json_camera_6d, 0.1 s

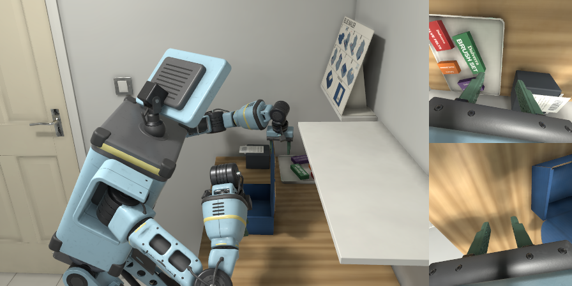R 93 258 1209, 30 79 53, 7 -57 82, 40. L 293 35 1736, 11 79 60, -97 -5 25, 59. Base. Camera 865, -4 -91 -41
{"right": {"position": [0.093, 0.258, 1.209], "rotation": [-0.950, 0.211, 0.231, 0.072, -0.571, 0.818], "gripper": 0.040}, "left": {"position": [0.293, 0.035, 1.736], "rotation": [-0.234, 0.609, -0.758, -0.966, -0.054, 0.255], "gripper": 0.059}, "base": [0.000, 0.000, 0.000]}

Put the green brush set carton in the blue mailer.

{"right": {"position": [0.093, 0.258, 1.209], "rotation": [-0.950, 0.211, 0.231, 0.072, -0.572, 0.817], "gripper": 0.040}, "left": {"position": [0.322, 0.038, 1.732], "rotation": [-0.076, 0.614, -0.786, -0.994, 0.014, 0.107], "gripper": 0.059}, "base": [0.000, 0.000, 0.000]}
